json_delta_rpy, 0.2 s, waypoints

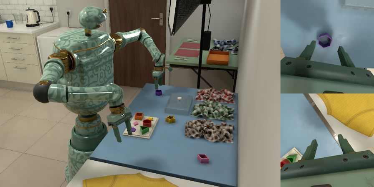R 534 -327 933, 25 -4 -97, -17 -98 -1, 61. L 321 416 853, 1 -1 -100, 9 -100 1, 65. Base. Camera 1144 -1174 1638, -47 77 -43, 86 52 -2

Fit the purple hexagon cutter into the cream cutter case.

{"right": {"position": {"x": 0.1, "y": -0.1, "z": -0.1}}, "left": {"position": {"x": -0.1, "y": 2.3, "z": -0.9}, "rotation": {"roll": 0.1, "pitch": 0.0, "yaw": 0.0}, "grip": 0.60}}
